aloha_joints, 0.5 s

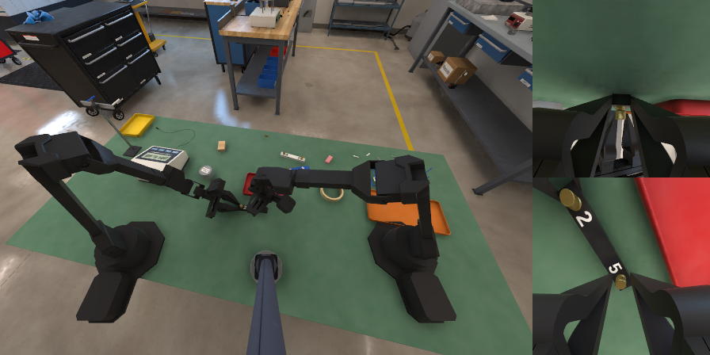R joints 73 36 74 0 71 -165, 211 11 881, 0 -1 -100, 85 -53 1, 21. L joints 45 15 140 109 44 -152, 222 116 865, -11 -82 -56, 99 -13 1, 19. Head 0 55. Camera -88 0 1508, 57 0 -82, 0 -100 0
[0.792, 0.271, 2.441, 1.908, 0.767, -2.654, 0.29, 1.269, 0.624, 1.291, -0.007, 1.235, -2.887, 0.31, 0.000, 0.960]

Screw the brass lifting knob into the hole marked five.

[0.792, 0.271, 2.441, 1.908, 0.767, -2.654, 0.14, 1.269, 0.624, 1.292, -0.006, 1.235, -2.906, 0.02, -0.001, 0.960]
